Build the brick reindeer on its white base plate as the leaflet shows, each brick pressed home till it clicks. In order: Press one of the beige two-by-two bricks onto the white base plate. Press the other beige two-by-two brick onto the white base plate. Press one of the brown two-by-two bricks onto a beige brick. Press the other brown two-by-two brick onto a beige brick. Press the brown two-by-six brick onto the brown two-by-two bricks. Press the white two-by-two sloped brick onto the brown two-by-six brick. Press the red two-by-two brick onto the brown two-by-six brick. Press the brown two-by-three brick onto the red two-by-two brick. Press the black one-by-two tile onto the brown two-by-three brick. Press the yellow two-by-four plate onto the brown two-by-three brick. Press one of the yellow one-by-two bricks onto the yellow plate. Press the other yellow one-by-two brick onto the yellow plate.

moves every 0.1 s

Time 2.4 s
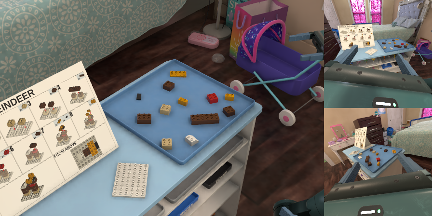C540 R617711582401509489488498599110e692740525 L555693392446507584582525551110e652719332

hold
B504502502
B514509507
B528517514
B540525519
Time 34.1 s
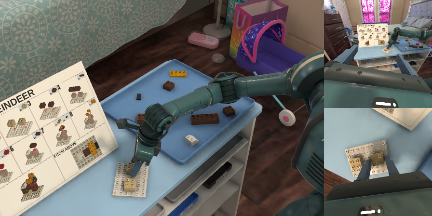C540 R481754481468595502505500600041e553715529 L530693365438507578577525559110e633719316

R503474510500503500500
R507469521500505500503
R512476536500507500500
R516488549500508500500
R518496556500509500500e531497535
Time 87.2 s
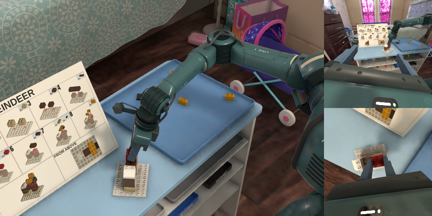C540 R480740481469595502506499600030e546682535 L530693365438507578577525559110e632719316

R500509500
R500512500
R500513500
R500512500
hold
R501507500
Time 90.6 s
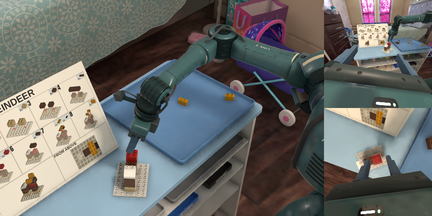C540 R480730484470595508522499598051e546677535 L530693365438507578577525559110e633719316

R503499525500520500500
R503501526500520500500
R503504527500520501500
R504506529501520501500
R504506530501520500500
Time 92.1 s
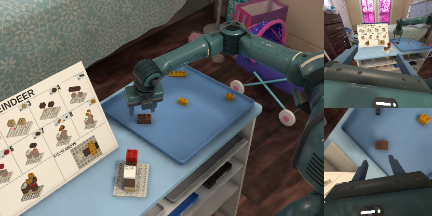C540 R486738528492594533597500524059e555680547 L530693365438507578577525559110e633719316

R503514523501518500500
R503515517501514500500
R502512510500510500500
R501508504500505500500
R499504502
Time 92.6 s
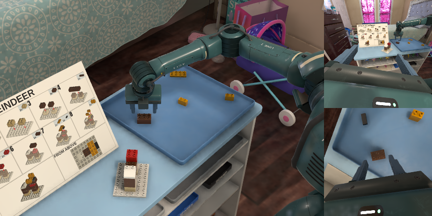C540 R488744535500594535600499501059e555682546 L530693365438507578577525559110e633719316

R499502501
hold
R501501500
hold
hold
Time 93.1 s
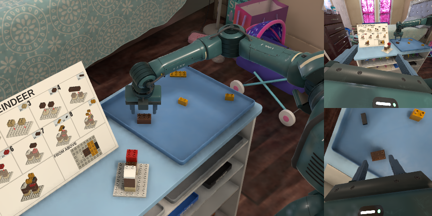C540 R488745536500594535600500501059e555683546 L530693365438507578577525559110e633719316

hold
R500506502
R500513503500501500500
R500517504
R500517504
R501514505
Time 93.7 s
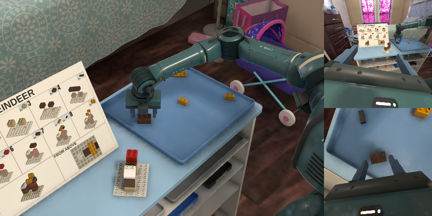C540 R488751537500594535600500500059e555685546 L530693365438507578577525559110e633719316

R500512504
R500508503
R500505502
R500502501
hold
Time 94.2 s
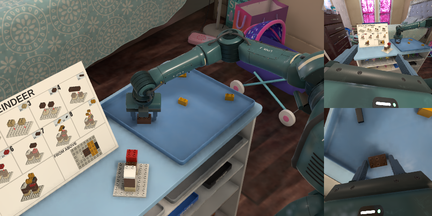C540 R488755539500594535600500500059e555687546 L530693365438507578577525559110e633719316

R500501500500500500460
R500500500500500500460
R500500500500500500460
R500500500500500500460
R500500500500500500490
R500500500500500500490
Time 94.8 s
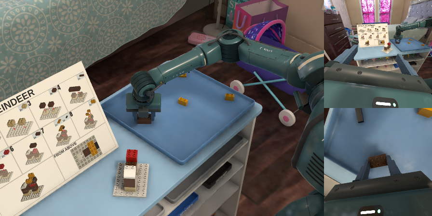C540 R488755539500594535600500500046e555687546 L530693365438507578577525559110e633719316

R500500500500500500490
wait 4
R500493500
R500485500
R499476499500495501500
R499472497500490500500
R498472493500485500500
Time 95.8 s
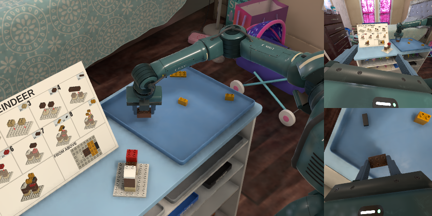C540 R487746538497594535600500507046e557683548 L530693365438507578577525559110e633719316

R497476489500483500500
R497481485500482500500
R497485481500481500500
R496489477500481500500
R496490474500481500500
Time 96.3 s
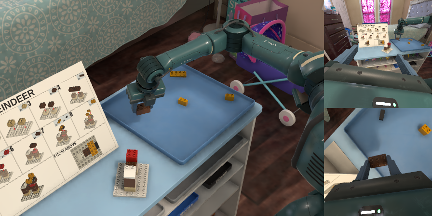C540 R486737530486594532592500539046e558680549 L530693365438507578577525559110e633719316

R496491471500482500500e495494496
R496492470500482500500e494494495
R495493469500481500500e493495493
R496493469500481500500
R496492469500481500500
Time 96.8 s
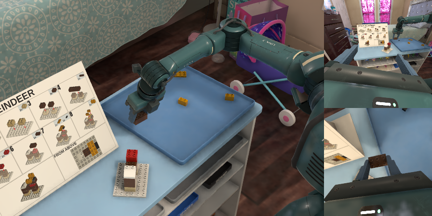C540 R483732514476594526573500568046e554677546 L530693365438507578577525559110e633719316

R496492469499482500500
R496492469499482500500
R496492470500481500500
R496493470500481500500
R497494470500481500500
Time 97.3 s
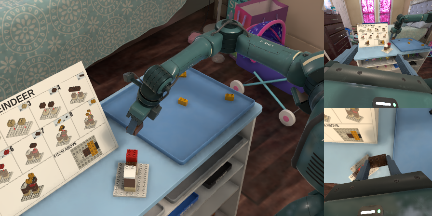C540 R481728497469594516546500589046e550676542 L530693365438507578577525559110e633719316

R497496473500481500500
R497498476500481500500
R498503479499482500500
R499507481499484500500
R499509487500487501500
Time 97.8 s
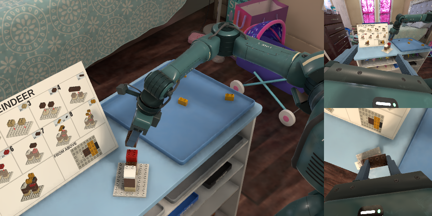C540 R480728485466594505515500599046e548677538 L530693365438507578577525559110e633719316

R499509494500491501500
R500508499500495500500
R500505500
R500502500
R500501500
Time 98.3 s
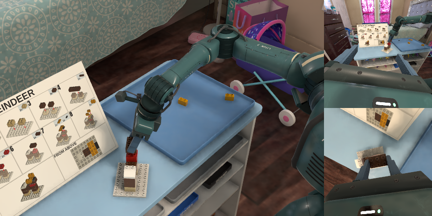C540 R480732483465594502506500600046e548678538 L530693365438507578577525559110e633719316

R500501500
R500501500
hold
hold
R500501500
hold
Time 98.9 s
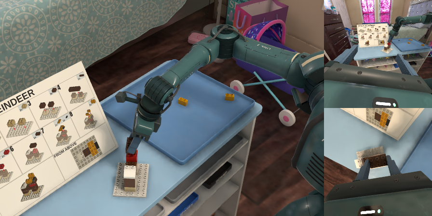C540 R480732483465594502506500600046e548679538 L530693365438507578577525559110e633719316

hold
hold
R500503500
R500505499
R500505499e499498499
R500503499
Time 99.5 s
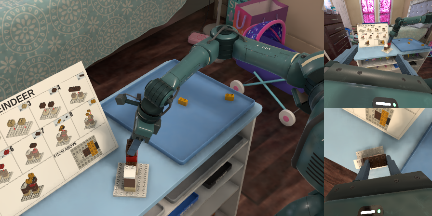C540 R480734483465594502506500600046e548679538 L530693365438507578577525559110e633719316

R500502500
R500503500
R500503500
R500504500
R500506500
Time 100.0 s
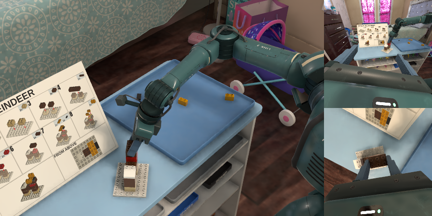C540 R480735483464593502506500600046e548679538 L530693365438507578577525559110e633719316

R500509500
R500511500
R500512500
hold
hold
R500506500
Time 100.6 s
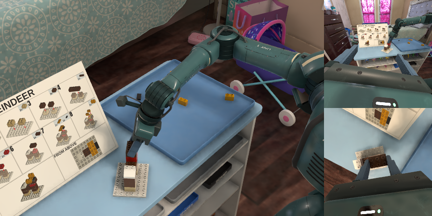C540 R480735483464593502506500600046e548679538 L530693365438506578577525559110e633719316

R500501500
hold
R500500500
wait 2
R500504500
R500507500
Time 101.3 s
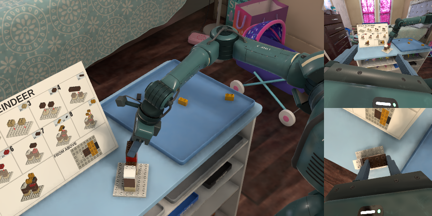C540 R480735483464593502506500600046e548679538 L530693365438507578577525559110e633719316

R500511500
R500514500
hold
R500513500
R500507500
R500501500
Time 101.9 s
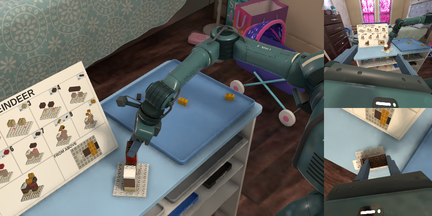C540 R479736483464593502506500600046e548680538 L530693365438506578577525559110e633719316

R500500500500500499500
hold
hold
hold
R501500500500500500511
hold
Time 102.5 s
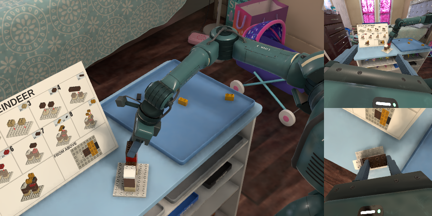C540 R480736483464593503506499600053e548679538 L530693365438507578577525559110e633719316

hold
hold
R499499500
R499493500
R500484502
R501475510
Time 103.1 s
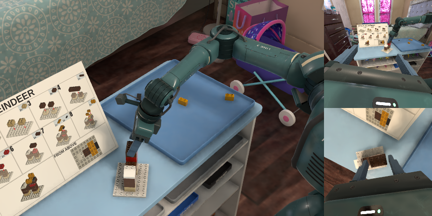C540 R480732483464593503506499600057e548678538 L530693365438507578577525559110e633719316

R502473520500500500486
R503485536
R504499548
R505509555500500500500
R505510556e532503527
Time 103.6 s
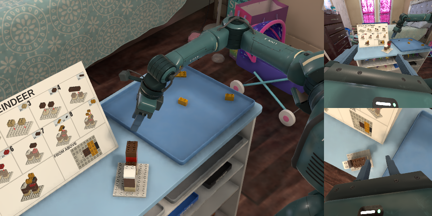C540 R481727503464593502506500600043e558677550 L530693365438507578577525559110e633719316

R505510556500500501500e531502524
R505510555e529503520
R505510555e527504517
R504510555e525504514
R504510555e523503512
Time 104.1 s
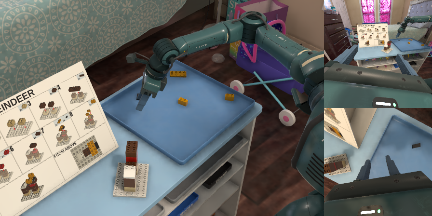C540 R484732532463593502505500600043e573678560 L530693365438507578577525559110e633719316

R504510555e521502510
R505510555500499501500
R505511555
R503514553
R500517547
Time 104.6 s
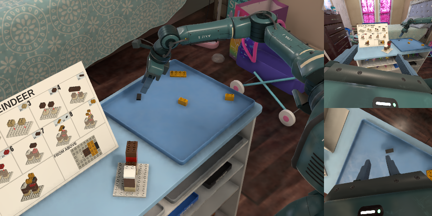C540 R487738561463593502504500600043e581680564 L530693365438507578577525559110e633719316

R497519533
R495518517
R495513506500500500500
R497506501
R499502500
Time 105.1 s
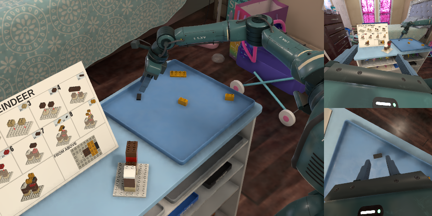C540 R485746571463593501504500600043e579683563 L530693365438507578577525559110e633719316

R500502500
hold
hold
hold
R498506499
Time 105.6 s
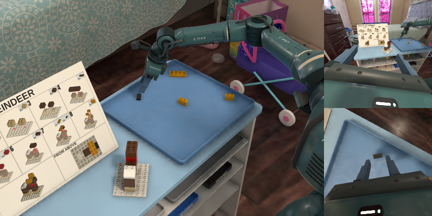C540 R485746571463593502504500600043e579683563 L530693365438507578577525559110e633719316

R496512499500501501500
R494517499
R494517499
R495515500
R496511500
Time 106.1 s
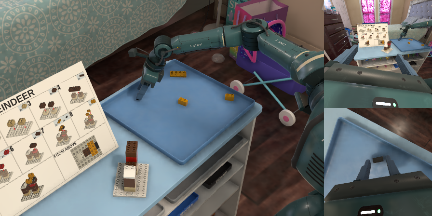C540 R482754571462593502505500600043e575686561 L530693365438507578577525559110e633719316

R496508500
R497505500
hold
R500501500
R500500500500500500460
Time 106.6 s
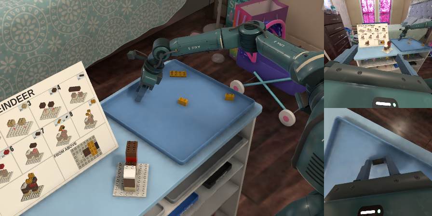C540 R481756571462592502505500600043e574687560 L530693365438507578577525559110e633719316

R500500500500500500460
R500500500500500500461
hold
hold
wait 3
R500493500
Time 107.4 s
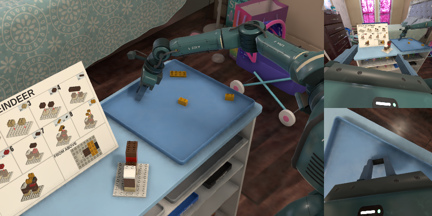C540 R481756571462593502505500600031e574687560 L530693365438507578577525559110e633719316

R500484499500499500500
R500472498500495500500
R500466495500490500500
R500467488500485500500
R499472479500481500500
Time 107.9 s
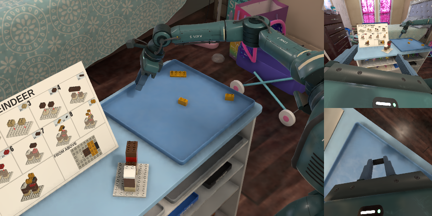C540 R481741567462592496488500599031e576683562 L530693365438507578577525559110e633719316

R499479471500480500500e498491500
R499484465500481500500
R499488460500481500500
R499490457500480500500
R499490456500480500500
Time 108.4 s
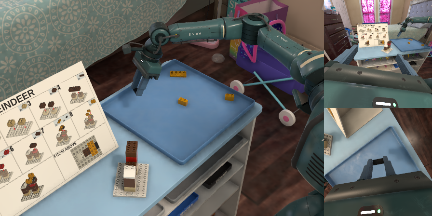C540 R481734547466592483454499589031e574680561 L530693365438507578577525559110e633719316

R499491457500481499500
R499491457499481500500
R499491456499481500500
R500491456500481500500
R500491457500481500500
